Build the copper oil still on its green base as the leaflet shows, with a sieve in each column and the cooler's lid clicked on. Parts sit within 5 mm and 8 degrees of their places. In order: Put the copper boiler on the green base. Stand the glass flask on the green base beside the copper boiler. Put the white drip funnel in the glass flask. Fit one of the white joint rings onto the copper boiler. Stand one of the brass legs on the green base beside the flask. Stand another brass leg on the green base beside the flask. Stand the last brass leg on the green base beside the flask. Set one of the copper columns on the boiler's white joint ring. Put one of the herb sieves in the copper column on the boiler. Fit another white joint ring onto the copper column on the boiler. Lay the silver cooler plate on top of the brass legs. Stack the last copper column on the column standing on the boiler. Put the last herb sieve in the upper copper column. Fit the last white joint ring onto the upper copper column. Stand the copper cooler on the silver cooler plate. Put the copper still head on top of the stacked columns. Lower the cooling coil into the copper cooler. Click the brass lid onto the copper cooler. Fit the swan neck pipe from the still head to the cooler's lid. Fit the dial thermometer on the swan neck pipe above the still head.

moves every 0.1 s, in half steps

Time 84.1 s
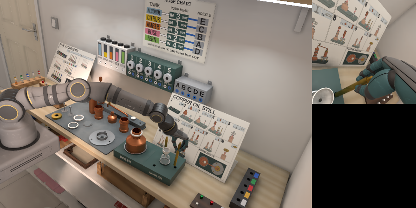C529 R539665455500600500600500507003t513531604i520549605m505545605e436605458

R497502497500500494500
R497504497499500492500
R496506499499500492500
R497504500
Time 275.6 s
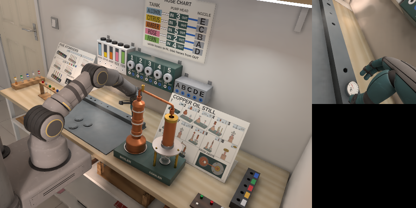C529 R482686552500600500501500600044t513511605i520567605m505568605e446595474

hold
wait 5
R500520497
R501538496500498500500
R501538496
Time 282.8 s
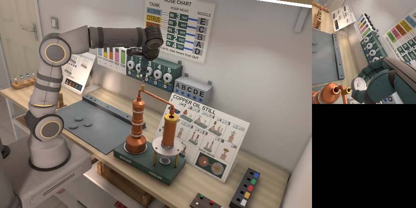C529 R495594483497600501494498600026t513520604i520558605m505558605e427557432

R502508501
R502508501
R500508500
R500506500
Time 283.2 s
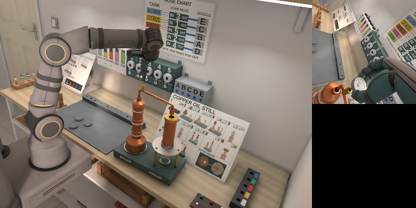C529 R495596483497600502494498600026t513520604i520558605m505558605e427557432

R500506500
R502506501
R503506500
R503508500
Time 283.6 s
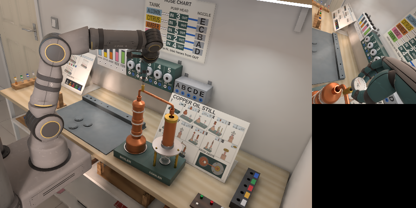C529 R495597483497600502494498600026t513520604i520558605m505558605e427557432

R503510500
R500512500
R500514500
R500514500
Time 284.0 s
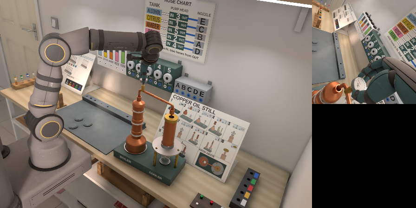C529 R495599483497600502494498600026t513520604i520558605m505558605e427557432

R500514500
R502512501
hold
hold
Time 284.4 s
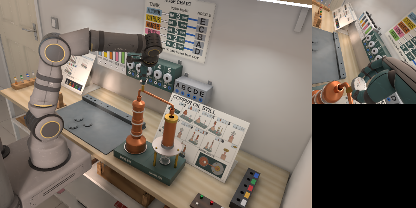C529 R495600483497600502494498600026t513520604i520558605m505558605e427557432

hold
Rt501509499i500495499m500495499
Rt500503500i500498500m500498500
Rt500499500i500501500m500501500
Ri500502500m500502500
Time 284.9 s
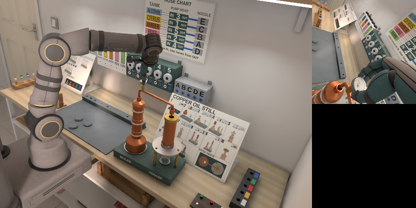C529 R495600483497600502494498600028t513518605i520559605m505559605e427557432

Rt500499500i500502500m500502500
Rt500498500i500503500m500503500
Rt500494500i500506500m500506500
Rt500494500m500506500
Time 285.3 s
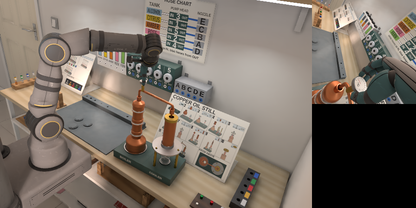C529 R495600483497600502494498600033t513517604i520563605m505562605e427557432

hold
hold
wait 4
R500478500
R498458496
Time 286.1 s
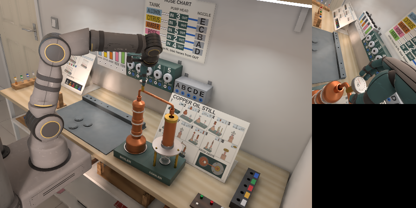C529 R495600483497600502494498600042t513512604i521566605m505566606e427557432

R489442485
R479440469
R461450445
R447464424
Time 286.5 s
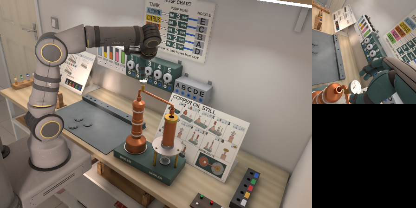C529 R492591479497600502494498600042t513512604i521566605m505566606e424556429

R444478422
R451486431
R469494457
R484498478
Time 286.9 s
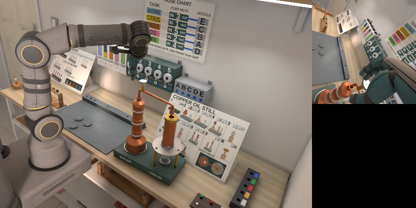C529 R484588469498600502494498600042t513512604i521566605m505566606e415555421

hold
R500498497
hold
hold
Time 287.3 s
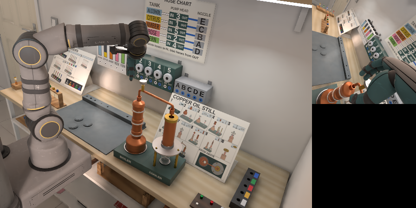C529 R483588467497600502494498600042t513512604i521566605m505566606e415555421

R502500501
hold
hold
hold
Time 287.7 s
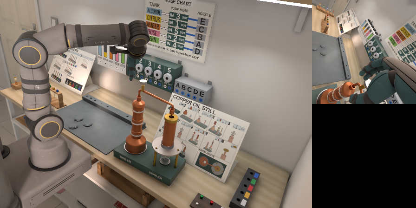C529 R483588467497600502494498600042t513512604i521566605m505566606e415555421

hold
hold
hold
hold
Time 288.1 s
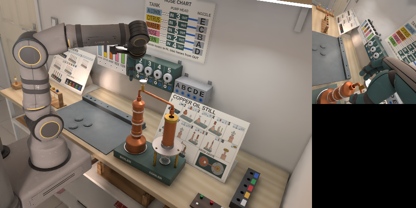C529 R483588467497600502494498600042t513512604i521566605m505566606e415555421

done
